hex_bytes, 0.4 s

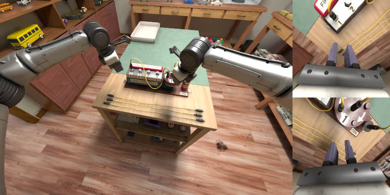R 154 355 371, -1 96 30, 80 -17 57, 21. L -140 339 446, 22 95 22, 40 12 -91, 21. Camera 530, 0 80 60, 100 0 0

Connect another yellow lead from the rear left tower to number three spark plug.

6318878407A04DE5F5C6B68E8718618425159B0C82
